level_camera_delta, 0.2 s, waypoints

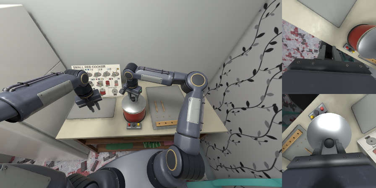R -53 504 419, 0 100 0, -88 0 48, 42. L -264 463 308, 0 100 -1, 88 0 47, 22. Base. Head -14 47. Camera 1503, 0 74 68, 100 0 0

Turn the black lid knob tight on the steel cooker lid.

R500500500500401500500 L501500500500501500500 B500499500
